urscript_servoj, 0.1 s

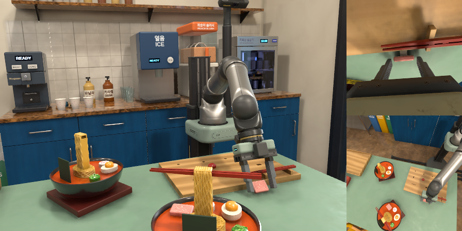R joints 14 63 -14 51 27 45 -30, 791 -239 883, 41 -2 -91, 5 100 0, 61. Torso joints 500. Base. Camera 1391 -696 1224, -93 32 -19, 33 94 -3
servoj([0.2387, 1.0989, -0.2484, 0.8899, 0.4672, 0.7922, -0.5267])
rq_move(114)
set_torso([0.500])
set_base([0.000, 0.000, 0.0000])

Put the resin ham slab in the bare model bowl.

rq_move(206)
